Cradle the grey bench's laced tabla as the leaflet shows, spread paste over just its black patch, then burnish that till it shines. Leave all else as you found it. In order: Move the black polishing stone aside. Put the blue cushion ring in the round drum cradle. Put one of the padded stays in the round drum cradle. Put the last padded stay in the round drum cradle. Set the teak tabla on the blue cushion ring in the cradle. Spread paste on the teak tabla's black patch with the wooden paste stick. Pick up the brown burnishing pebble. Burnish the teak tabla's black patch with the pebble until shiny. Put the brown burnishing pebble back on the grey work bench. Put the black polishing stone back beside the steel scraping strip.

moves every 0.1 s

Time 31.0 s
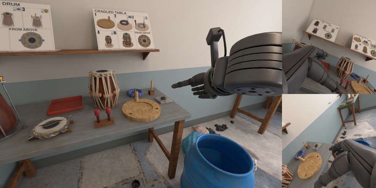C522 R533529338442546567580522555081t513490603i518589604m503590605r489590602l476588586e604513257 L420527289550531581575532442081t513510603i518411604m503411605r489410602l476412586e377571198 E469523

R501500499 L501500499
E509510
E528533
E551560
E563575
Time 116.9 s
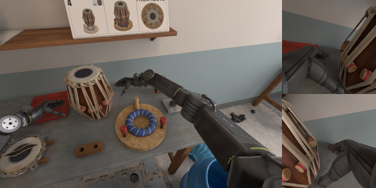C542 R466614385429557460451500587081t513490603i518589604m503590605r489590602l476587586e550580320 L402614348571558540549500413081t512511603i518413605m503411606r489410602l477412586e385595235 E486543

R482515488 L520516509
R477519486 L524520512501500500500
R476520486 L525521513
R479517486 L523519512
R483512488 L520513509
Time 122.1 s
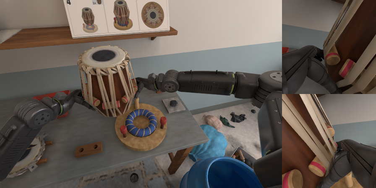C542 R485593356423558473466500594081t508484601i518595601m503590605r489590602l476587586e594552310 L447592342575559531538500407081t511516601i518410604m503411606r489410602l477412586e392599245 E486543

R526485478500501501500 L547487492501506499500
R526486479500502501500t528520504 L547488492501506499500
R526486479500502501500t528520504 L547487492501506499500
R526486479500501501500t528521503i512478506 L547487491t527469504
R526487479500501501500t529521503 L547487491500505499500i507527505
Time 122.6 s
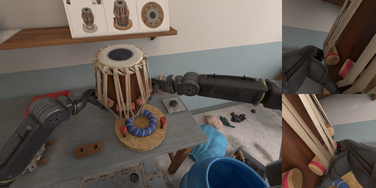C542 R503589349422558477472501596081t509486601i518596601m503590605r489590602l476587586e607552298 L463589339577558526531500405081t510516601i518410604m503411606r489410602l477412586e398602252 E486543

R525488480501501501500t529521503 L547489491501505499500
R524492481501502501500 L545492492501506499500
R520497482t530521503 L542498492501505498500
R512506485500500500500t530522503 L534507493i507527504
R503513489m500499501 L526515494
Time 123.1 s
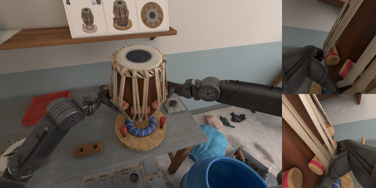C542 R517589345420557481477500597081t509486602i518597601m503590605r489590602l476587586e616553285 L477589336578558522527500404081t510516601i518410604m503411606r489410602l477412586e404605257 E486543

R495516492t529522503 L518518496500502499500i507528504
R490515493t529523503 L513515498
R489508494 L512508498
Li506530505
Rt529523502m501498500 L512496497t529471503i506531505
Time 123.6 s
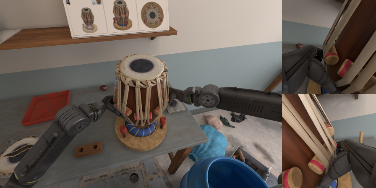C542 R518597344421558481477500597081t510487602i518598600m503591605r489590602l476587586e617555284 L479596336578558521526500403081t509515601i518408603m503411606r489410602l477412586e406608254 E486543

Rt529524503
Rt529525503 Lt530471503i506532505
hold
R488495494t529526503 L511496498i506533505
R489501495499498501500e495497511 L510501498499501499500
R490507495497498501500m501497501 L509507498498501499500i506534505
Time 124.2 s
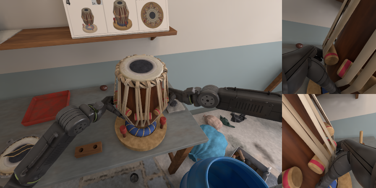C542 R518598344421557480477501597081t510487602i518598600m503591605r489590602l476587586e616555285 L478597336578559521526500403081t509515601i518409603m503411606r489410602l477412586e406608253 E486543

R489513496496499501500 L508512499496501499500
R489515497496499500500t528525503 L508514500496501498500
R489513497497499500500m500497500 L509511499497501498500e505501504
R490508496 L510508498i506534504
R490505496t527525503m500496500 L510506497500501499500
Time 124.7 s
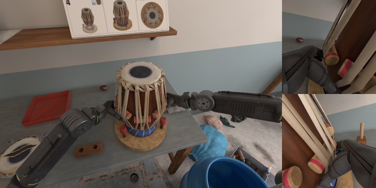C542 R518606344421556477477507597081t510487602i519598600m503590605r489590602l476587586e615556287 L478605336579559517526494404081t510516601i518409604m503411606r489410602l477412586e405609251 E486543

R490504495 L510504497
R490504496t526525503 L510504498
R491503496 L511503498
R491500496 L511501498
L511498498
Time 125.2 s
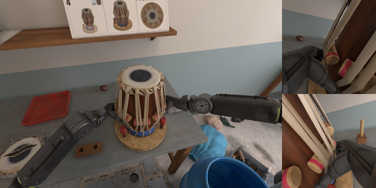C542 R518609344421556477477507597081t511487602i519598600m503589605r489590602l476587586e614557288 L478608336579559517526494404081t510516601i518409604m503411606r489410602l477412586e405610250 E486543

Rm500498501
Rt524525503i509476507 Lt528471503
Rm500499501
L511497498i504534504
R493496497m501499500 L509496497t527471504
R496496498t523525503 L506496497
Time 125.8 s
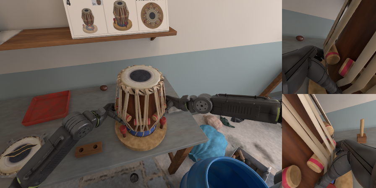C542 R518609344421556477477507597081t512488603i520598600m503589606r489590602l476587586e614557289 L477609336579559517526494404081t512516601i520409604m503411606r489410602l477412586e405610250 E486543

R500495499i508476507m501499500 L502495496
R505494500 L497494495t525471504i503534504
R511492501m500501500 L490493493t523471504
R516492502500499501500t520524502i504478506 L484492492t519472503
R520493503i502480506 L480494493i501517501
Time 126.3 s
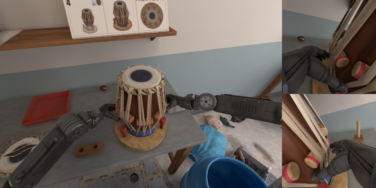C542 R523608346420556477476506597072t529504606i526588604m504589606r489590602l476587586e616559286 L473608335579559517525495403075t523507605i526427608m503411606r489410602l477412586e402609248 E486543

R523496505t506504500i500484504 L476495492t502489502i495501500m500503500r500505500l500502501
R529497512501501502500t495496500i498489502 L469494489t490505499i492491498m500505499r500506500l500503502
R533498523501504504500t491491500i495505499 L461489484t482516499i493486498m500504500
R527500536502509508500t486489499i493513497 L459480480t487506499i496489498m500499500l500502501
R518501546503513511500t486488498i494513497 L460472476t494502499m500502500
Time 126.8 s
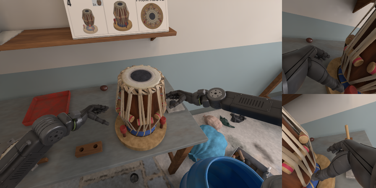C542 R535608356416551482481504598077t522497605i521584606m504589605r489590602l476587586e617560283 L459603330579559517525494403077t514505605i518417606m503414605r489416602l477416588e392603241 E486543

R511502553503515514500t489491498e487531514 L465467474
R509502556504517515500t493494498i498503499e483540515 L469468476
R509503557503518516500e479548513 L477474480
R509502558504518516500e474551512 L484481486l500501500
R509503558503518516500e467553514 L491489492
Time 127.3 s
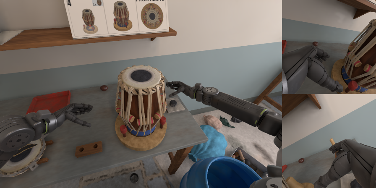C542 R538608381405531505504497600081t513489603i518589604m504589605r489590602l476587586e610576290 L448592321579559517525494403076t513505604i517417606m503417605r489416602l477417588e381591231 E486543

R509503558503518516500e460552516 Ll499500500
R509503558503519516500e452549518 Ll500499500
R508502558504519515500e444544521
R507502555503518515500e438535525
R506503550503516514500e436524528
